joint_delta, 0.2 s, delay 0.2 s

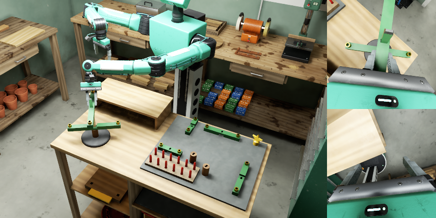R joints 109 62 -91 122 -74 98 -118, 462 -282 316, 0 0 -100, 0 -100 0, 110. L joints 93 -8 -96 50 -119 94 103, 773 -37 227, 41 42 -81, 72 -70 0, 30. Torso joints 702. Base. Camera 1618 1148 1319, -61 -49 -62, -64 77 2

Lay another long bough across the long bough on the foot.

R500500500501500500501500 L448495473487477463528490 B500500500
